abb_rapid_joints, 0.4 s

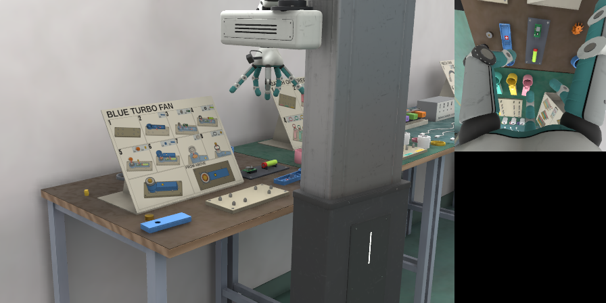R joints 25 36 126 0 18 14, 423 -169 273, -1 0 -100, 77 -64 -1, 81, tips 0 -50 146, 113 -37 129, 28 38 146, -28 39 147, -113 -37 129. Torso joints 969. Base. Camera -951 1024 518, 78 -58 -24, -60 -80 1
MoveAbsJ [25.2,36.3,125.9,0.5,18.2,14.5], vmax, fine, tool0;
g_MoveTo 81.4;
Set_thumb [0.0,-50.4,146.5];
Set_index [112.8,-36.8,129.1];
Set_middle [28.3,38.4,146.4];
Set_ring [-28.4,38.8,147.1];
Set_little [-112.9,-36.8,129.1];
Set_torso [969.2];
Set_base [0.0,0.0,0.0];

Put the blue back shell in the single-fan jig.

MoveAbsJ [28.1,43.3,125.7,0.4,11.0,41.6], vmax, fine, tool0;
g_MoveTo 79.8;
Set_thumb [0.0,-48.3,147.0];
Set_index [113.0,-36.9,129.2];
Set_middle [28.2,38.6,146.1];
Set_ring [-28.1,38.4,147.0];
Set_little [-113.0,-36.9,129.2];
Set_base [-0.1,0.0,0.0];
